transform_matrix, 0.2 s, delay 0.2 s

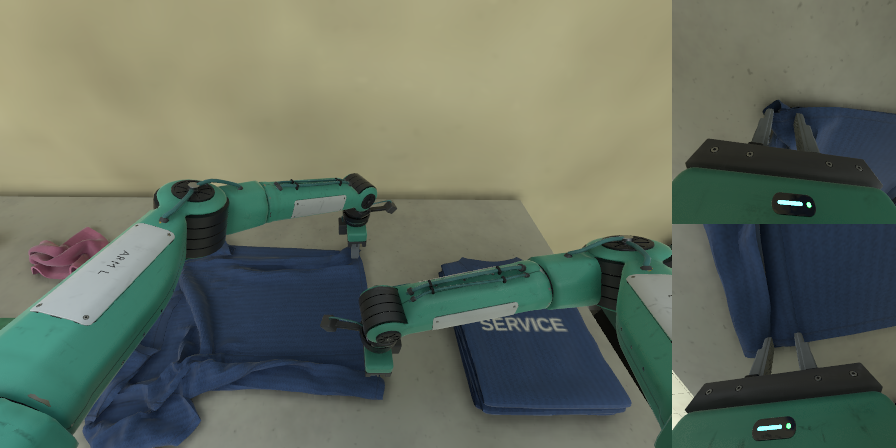R 371 -78 827, 0 0 -100, 100 0 0, 31. L 678 -54 826, -1 -1 -100, -100 -3 1, 31. Base. Head 0 46. Camera 137 -1 1489, 69 0 -72, 0 -100 0
right matrix: -0.003 1.000 -0.002 0.371 1.000 0.003 0.001 -0.078 0.001 -0.002 -1.000 0.827; gripper: 0.031
left matrix: 0.031 -1.000 -0.006 0.678 -1.000 -0.030 -0.006 -0.054 0.006 0.006 -1.000 0.826; gripper: 0.031
base: 0.000 0.000 0.000
head: -0.002 0.799

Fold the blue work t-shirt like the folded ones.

right matrix: -0.003 1.000 -0.002 0.371 1.000 0.003 0.001 -0.077 0.001 -0.002 -1.000 0.822
left matrix: 0.030 -1.000 -0.006 0.678 -1.000 -0.030 -0.006 -0.054 0.006 0.006 -1.000 0.821
